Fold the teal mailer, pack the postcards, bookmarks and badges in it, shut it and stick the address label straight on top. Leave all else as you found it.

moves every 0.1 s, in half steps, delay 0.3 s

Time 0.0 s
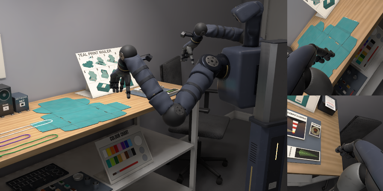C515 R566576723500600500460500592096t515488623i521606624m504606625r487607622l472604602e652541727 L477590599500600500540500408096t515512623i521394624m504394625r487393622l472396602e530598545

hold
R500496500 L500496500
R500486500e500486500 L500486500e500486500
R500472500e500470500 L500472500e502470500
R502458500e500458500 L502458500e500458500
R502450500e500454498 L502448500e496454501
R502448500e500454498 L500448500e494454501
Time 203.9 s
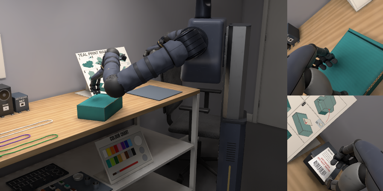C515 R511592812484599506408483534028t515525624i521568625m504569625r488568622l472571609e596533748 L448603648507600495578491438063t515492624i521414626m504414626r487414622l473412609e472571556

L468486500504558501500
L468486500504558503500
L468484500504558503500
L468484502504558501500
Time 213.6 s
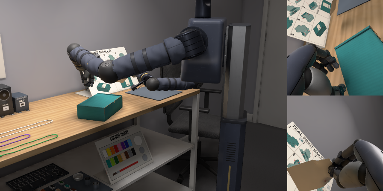C515 R478589706456531584467407517000t519548621i521556626m504552625r488548621l472550609e577603707 L429594649500600500477500403035t515478624i521428625m504428625r487427622l473425609e466558564

R462504398500492502500e451514434
R462506398500490502500t497527485i498469483
R462508398500490502500
R464510398500490500500
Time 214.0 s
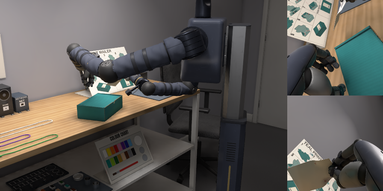C515 R469589685450530581467407515000t518547621i521556626m504552625r488548621l472550609e566608693 L429594649500600500477500403035t515478624i521428625m504428625r487427622l473425609e466558564

R464508398500492500500
R465508402500492502500
R475528433503494504500
R490550473503496506500t496526485m502485491
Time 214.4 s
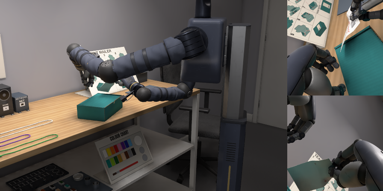C515 R461591663445530578467406512000t518547622i521556626m504552625r488548621l472550609e557610678 L429594649500600500477500403035t515478624i521428625m504428625r487427622l473425609e466558564

R500560498
R503552504
R500540502497500494500e497500504
R500530498497500492500e493498507
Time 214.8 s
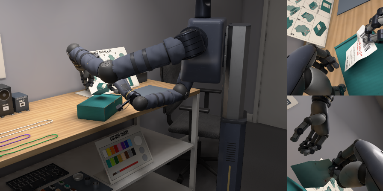C515 R456598651442526577470405510000t518547622i521556626m503552625r488548621l472550609e551609668 L429594649500600500477500403035t515478624i521428625m504428625r487427622l473425609e466558564

R500518500497500494500e495498505
hold
R500500502500500498500
R500498500
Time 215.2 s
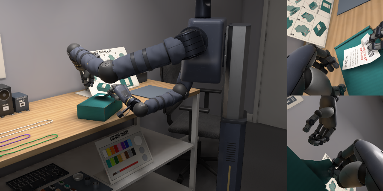C515 R457607651442529576467406511000t517547622i521556626m502552625r488548621l472550609e551609668 L429594649500600500477500403035t515478624i521428625m504428625r487427622l473425609e466558564

Rt495526485i497468482m503485490
hold
R500492500
R500482500
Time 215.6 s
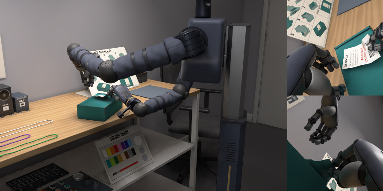C515 R457607651443530576466407511000t517547622i521555626m502552625r488548621l472550609e551609669 L429594649500600500477500403035t515478624i521428625m504428625r487427622l473425609e466558564

R500472502
R500466500
R500466500
R500470500
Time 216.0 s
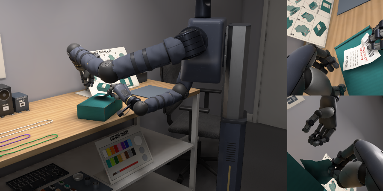C515 R457605651443530576466407511000t518547622i522555626m505553625r488548621l472550609e551609669 L429594649500600500477500403035t515478624i521428625m504428625r487427622l473425609e466558564

R500480502
hold
hold
hold
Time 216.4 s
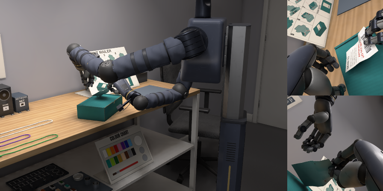C515 R456598651443530576466407511000t518547622i522555626m505553625r488548621l472550609e550609669 L429594649500600500477500403035t515478624i521428625m504428625r487427622l473425609e466558564

R500500500510490499500
R498502500520482499500
R496502503524478499500
R496502503524478497500
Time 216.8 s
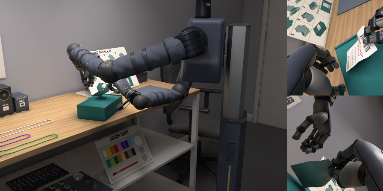C515 R456597651442530576466407510000t518547622i522555626m505553625r488548621l472550609e550609670 L429594649500600500477500403035t515478624i521428625m504428625r487427622l473425609e466558564

R496502503524478497500
R496504503522478497500
R498512502514486500500
R500524500
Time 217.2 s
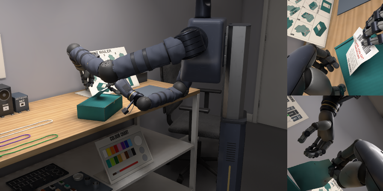C515 R455597652433519571464407491000t518547622i522555626m505553625r488548621l472550609e552608680 L429594649500600500477500403035t515478624i521428625m504428625r487427622l473425609e466558564

R502526498
R506524497
R508520497
R506516499
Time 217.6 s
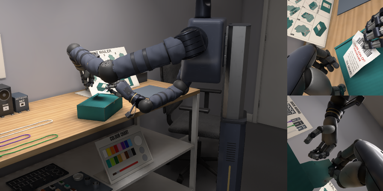C515 R455601652426512566465409478000t518547622i522555626m505553625r488548621l472550609e553607686 L429594649500600500477500403035t515478624i521428625m504428625r487427622l473425609e466558564

R504508499
hold
hold
hold
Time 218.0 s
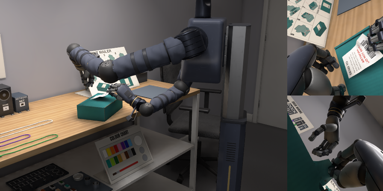C515 R456604651426513566465409478000t518547622i522555626m505553625r488548621l472550609e554608685 L429594649500600500477500403035t515478624i521428625m504428625r487427622l473425609e466558564

R500504502500496498500 L514520516
R499508504500494498500 L530542532
L540554541
L537552537
L526546529
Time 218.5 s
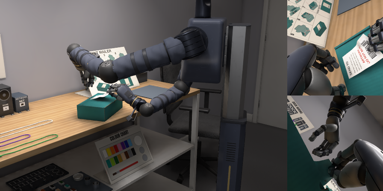C515 R456605651425513565465409478000t518547622i522555626m505553625r488548621l472550609e554608686 L430596650500600500477500403035t515478624i521428625m504428625r487427622l472425609e467559565

L514540516
L507536507
L502532502
Rt496527484 L500520498
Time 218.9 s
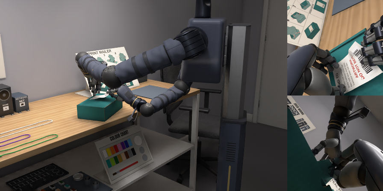C515 R456606652424513564465409477000t518547622i522555626m505553625r488548621l472550609e554608687 L437607657500600500477500403035t515478624i521428625m504428625r487427622l473425609e470565568

L501520496
hold
hold
Lt500495500i500502500
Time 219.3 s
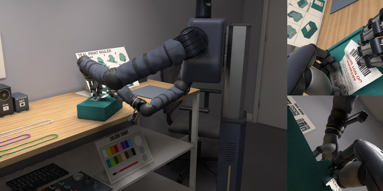C515 R456606652424513564465409477000t518547622i522555626m505552625r488548621l472550609e554608687 L438611659500600500477500403036t515479624i520428625m504428625r487427622l473425609e471567569

Lt500491499i500504500m500501500
Lt501488498i500505499m500502500
Lt501489498
Rt497521489i497476488m500488493 L499520496t500496499i500503499m500501500
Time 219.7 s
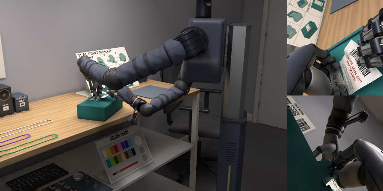C515 R456606651424513564465409477000t518547622i522555626m505553625r488548621l472550609e554608687 L438611659500600500477500403036t515479624i520428625m504428625r487427622l473425609e471567569

Rt498507497i499491497m500496498 L499518494498500500500t499503501i501501501m500499501
R500500500t500499500i500501500m500501500r500501500l500501500 Lt499505501i501500501
Rt499498500i500502500m500502500r500503500l500503500 Li501499501m500498501
Rt499497500i500503499m500503499r500504500l500504500 Lt499505501
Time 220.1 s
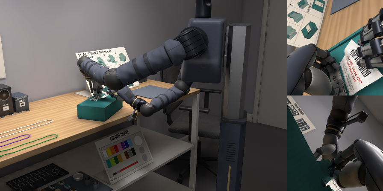C515 R456605652424513564465409477000t518547622i522555626m506553625r488548621l472550609e554608687 L438611659500600501477501403024t516470622i520430624m504431624r487427622l473425609e471567569

Rt499496500i500504499m500504499r500505500l500505500 Lt499505501
Rt497487501i499507499m499508500r500509500l500513500 Lt499506501
Rt496484503i499505500r500509500l500511500
Rt495482503r500509501 Li500499500
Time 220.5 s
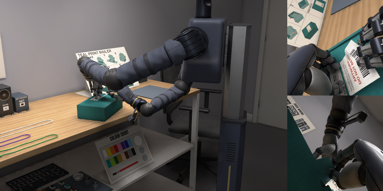C515 R456605651424513564465409477000t519545622i522558626m506555625r488551621l472552609e554608687 L438611659500600502477502403026t516471623i521430625m504430624r487427622l473425609e471568569

Rt494485502l500504500 Li500499500
Rt494488501l500502500
R497500504t494492501i500499500 Lm500498501
R494498503t494495501
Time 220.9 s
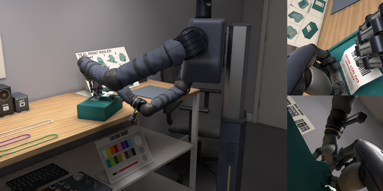C515 R456605651424513564465409477018t518530624i521564626m505563625r488562622l472564609e554608687 L438611659500600502477502403029t516473623i521429625m504430624r487427622l473425609e471568569

R494496501
R494496501500500500500t495499500
R494496501t497501500
R494498501t498502500
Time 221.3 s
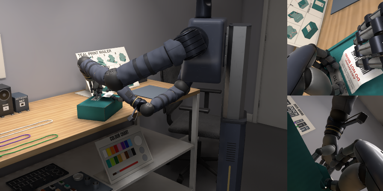C515 R456605651424513564465409477025t515523625i521563626m505563625r488563622l472566609e554608686 L438611659500600501477501403029t517473623i520429625m504430624r487427622l473425609e471568569

R494498501t499503500
R496498499t500503500
Rt501503500
Rt502503500
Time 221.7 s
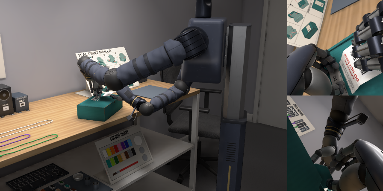C515 R455604651424513564465409477023t512525625i521563626m505563625r488563622l472566609e554608686 L438611659500600501477501403029t517473623i520429625m504430624r487427622l473425609e471568569

hold
Rt503503499
Rt504503499
hold
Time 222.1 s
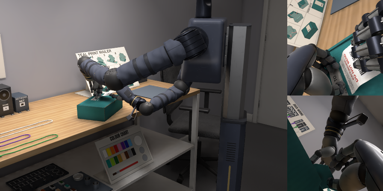C515 R455604650424513564465409477021t512528625i521563626m505563625r488563622l472566609e553608686 L438611659500600501477501403029t516474623i520429625m504430624r487427622l473425609e471568569

hold
R500502500
R502502500
R508502499t499500500
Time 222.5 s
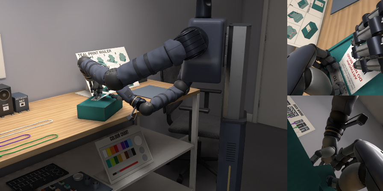C515 R455604650424513564465409477018t515530624i521563626m505563625r488563622l472566609e553608686 L438611659500600501477501403029t516474623i520429625m504430624r487427622l473425609e471568569

R512500496
R517500494
R523500493
R537496489
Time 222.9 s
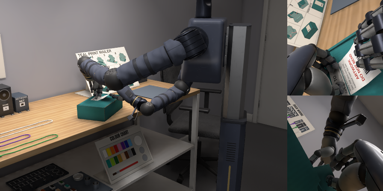C515 R457604650424513564465409477018t515531624i521563626m505563625r488563622l472566609e554608686 L438611659500600501477501403029t516474623i520429625m504430624r487427622l473425609e471568569

R547488490e523504509
R557480507
R560476526
R540484525
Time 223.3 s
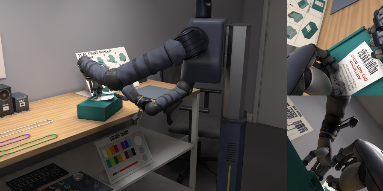C515 R463603648424513563465409477018t515531624i521563626m505563625r488563622l472566609e558609686 L438611659500600501477501403029t516474623i521429625m504430624r487427622l473425609e471568569

R513494510
hold
hold
hold
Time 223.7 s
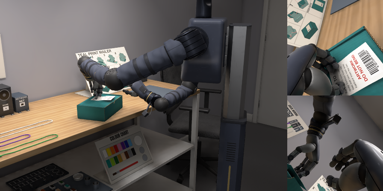C515 R474598651424513563465409477018t515531624i521563626m505563625r488563622l472566609e565609693 L438611659499600501477501403029t516474623i520429625m504431624r487427622l473425609e471568569

hold
R496502503
R494504503
hold
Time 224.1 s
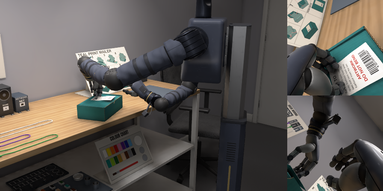C515 R474598651424513564465409477018t515531624i521563626m505563625r488563622l472566609e565609693 L438611659500600501477501403029t516474623i520429625m504430624r487427622l473425609e471568569

R496502501
hold
hold
L497518494498506498500
L497518496498510498500
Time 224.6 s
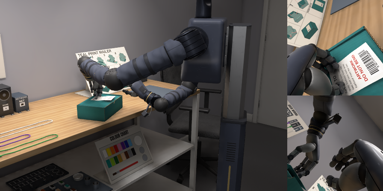C515 R473599651424513564465409477018t515531624i521563626m505563625r488563622l472566609e565609693 L438611659500600501477501403029t516474623i520429625m504430624r487427622l473425609e471568569

L497518496498512500500
L499518496498512500500
hold
L497518496498504498500
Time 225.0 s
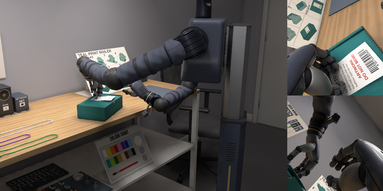C515 R473599651424513564465409477018t515531624i521563626m505563625r488563622l472566609e565609693 L438611659500600501474501404029t517473623i520429625m504431624r487427622l473425609e471567570

hold
hold
R486502514486496484500
R475502527472492467500
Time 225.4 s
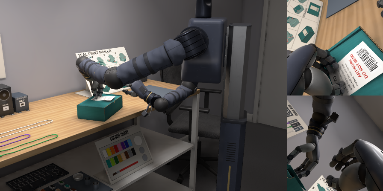C515 R473599651424513564465409477018t515531624i521563626m505563625r488563622l472566609e565609693 L438611659500600501469501405029t518473623i520429625m504430624r487427622l473425609e471567571

R470500532465488460500
R470500532465488460500e502490528
R470500532467488462500e492488529
R468502532467488462500e486486528
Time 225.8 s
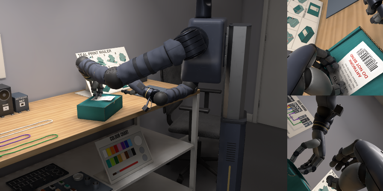C515 R470600654425533558452413487018t515531624i521563626m505563625r488563622l472566609e567608694 L438611659500600501468501405029t518474623i520429625m504430624r487427622l473425609e471567572

R468504532465488460500e480484529
R468506532465488460500e472478532
R463520529465490460500
R461534523467492462500
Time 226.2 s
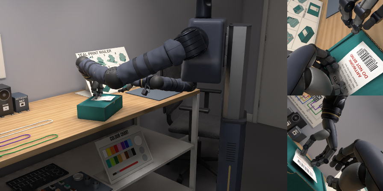C515 R465601660433561542433426501018t515531624i521563626m505563625r488563622l472566609e566606700 L438611659500600501468501405029t518474623i520429625m504430624r487427622l473425609e471567572

R470532514479496477500
R484524504 L497516494
R496516501498500498500 L497514494
R498510498
